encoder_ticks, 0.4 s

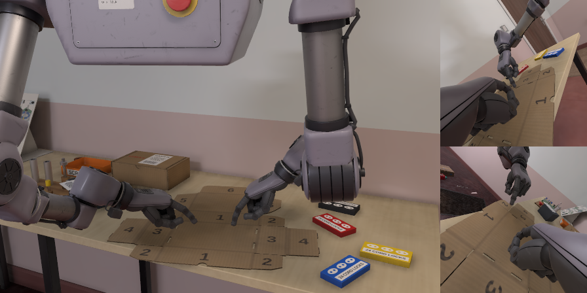R joints 0 6 80 -135 83 81, 355 -113 47, 0 3 -100, -2 100 3, 0, tips 33 78 95, 26 110 121, 5 40 64, -11 37 59, -27 36 54. L joints -34 4 95 -104 44 80, 246 89 59, 22 -27 -94, -58 74 -35, 0, tips 33 -78 94, 26 -110 121, 5 -40 64, -11 -38 59, -27 -36 54. Torso joints 587. Base. Camera -650 -213 533, 94 19 -27, 19 -98 -1
2043,2121,2954,517,2995,2973,0,33,78,95,26,110,121,5,40,64,-11,37,59,-27,36,54,1656,2097,3134,864,2546,2960,0,33,-78,94,26,-110,121,5,-40,64,-11,-38,59,-27,-36,54,587,0,0,2048

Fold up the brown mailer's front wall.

2075,2058,2938,435,3006,2981,0,33,78,94,27,109,122,5,40,64,-11,37,60,-27,36,54,1572,2017,3141,925,2541,2815,0,33,-78,95,27,-109,122,5,-40,64,-11,-37,59,-27,-36,54,587,0,0,2048
